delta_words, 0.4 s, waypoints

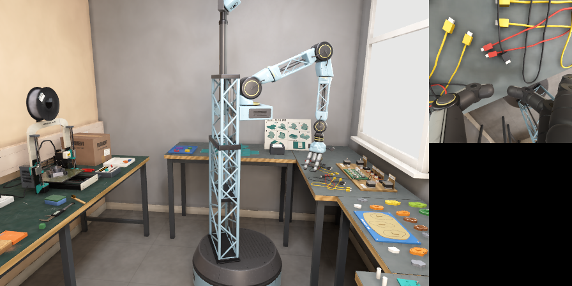R 678 578 1882, -4 100 -4, -59 -6 -81, 24, tips 0 -24 158, 30 123 159, 0 23 160, -30 125 157. Base. Camera 635, 0 21 98, 100 0 0

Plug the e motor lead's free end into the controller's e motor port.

R right 27 up 6 near 36 tipaway 5 ccw 22 tipleft 6 close 5t500502499i500501499m500497500r500498502
